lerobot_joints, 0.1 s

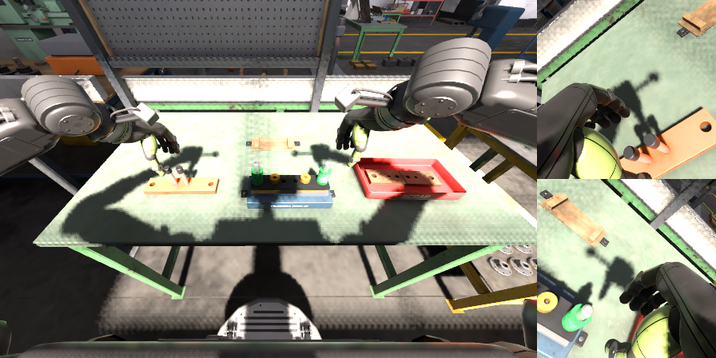R joints 110 56 -85 126 77 -86 67, 433 -184 163, 0 0 -100, 100 5 0, 44, tips 15 17 125, 22 77 125, 4 76 125, -13 77 122, -27 79 109. L joints 94 70 -77 122 74 -77 52, 456 268 119, -1 -7 -100, -100 3 0, 70, tips 15 -4 124, 21 -89 125, 4 -89 125, -12 -90 121, -28 -92 108. Torso joints 321. Base. Head 0 48. Camera 101 2 438, 67 0 -74, 0 -100 0
{"right_j1.pos": 109.9, "right_j2.pos": 56.3, "right_j3.pos": -84.9, "right_j4.pos": 125.6, "right_j5.pos": 77.4, "right_j6.pos": -86.3, "right_j7.pos": 66.6, "right_grip.pos": 46, "right_thumb_x.pos": 15.4, "right_thumb_y.pos": 17.3, "right_thumb_z.pos": 124.6, "right_index_x.pos": 21.5, "right_index_y.pos": 76.8, "right_index_z.pos": 125.2, "right_middle_x.pos": 4.2, "right_middle_y.pos": 76.2, "right_middle_z.pos": 125.4, "right_ring_x.pos": -12.6, "right_ring_y.pos": 77.2, "right_ring_z.pos": 122.0, "right_little_x.pos": -27.2, "right_little_y.pos": 79.3, "right_little_z.pos": 109.0, "left_j1.pos": 94.0, "left_j2.pos": 70.4, "left_j3.pos": -76.9, "left_j4.pos": 121.6, "left_j5.pos": 74.0, "left_j6.pos": -77.2, "left_j7.pos": 52.0, "left_grip.pos": 73, "left_thumb_x.pos": 15.2, "left_thumb_y.pos": -4.3, "left_thumb_z.pos": 124.2, "left_index_x.pos": 20.7, "left_index_y.pos": -88.9, "left_index_z.pos": 125.1, "left_middle_x.pos": 4.2, "left_middle_y.pos": -89.2, "left_middle_z.pos": 125.1, "left_ring_x.pos": -12.4, "left_ring_y.pos": -89.9, "left_ring_z.pos": 121.3, "left_little_x.pos": -27.6, "left_little_y.pos": -91.5, "left_little_z.pos": 108.4, "t1.pos": 320.8, "forward.pos": 0.0, "left.pos": 0.0, "turn_left.pos": 0.0, "pan.pos": 0.1, "tilt.pos": 47.9}

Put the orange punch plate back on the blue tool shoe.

{"right_j1.pos": 111.5, "right_j2.pos": 65.2, "right_j3.pos": -85.7, "right_j4.pos": 124.7, "right_j5.pos": 79.6, "right_j6.pos": -84.4, "right_j7.pos": 57.7, "right_grip.pos": 46, "right_thumb_x.pos": 15.4, "right_thumb_y.pos": 17.5, "right_thumb_z.pos": 124.7, "right_index_x.pos": 21.5, "right_index_y.pos": 76.6, "right_index_z.pos": 125.2, "right_middle_x.pos": 4.2, "right_middle_y.pos": 76.2, "right_middle_z.pos": 125.3, "right_ring_x.pos": -12.6, "right_ring_y.pos": 77.3, "right_ring_z.pos": 122.0, "right_little_x.pos": -27.2, "right_little_y.pos": 79.4, "right_little_z.pos": 108.9, "left_j1.pos": 93.9, "left_j2.pos": 70.4, "left_j3.pos": -77.0, "left_j4.pos": 121.5, "left_j5.pos": 73.9, "left_j6.pos": -77.2, "left_j7.pos": 52.0, "left_grip.pos": 73, "left_thumb_x.pos": 15.4, "left_thumb_y.pos": -4.1, "left_thumb_z.pos": 124.2, "left_index_x.pos": 20.7, "left_index_y.pos": -89.0, "left_index_z.pos": 125.1, "left_middle_x.pos": 4.2, "left_middle_y.pos": -89.0, "left_middle_z.pos": 125.1, "left_ring_x.pos": -12.5, "left_ring_y.pos": -89.7, "left_ring_z.pos": 121.3, "left_little_x.pos": -27.4, "left_little_y.pos": -91.2, "left_little_z.pos": 108.1, "t1.pos": 321.0, "forward.pos": 0.1, "left.pos": 0.0, "turn_left.pos": 0.0, "pan.pos": 0.0, "tilt.pos": 47.8}
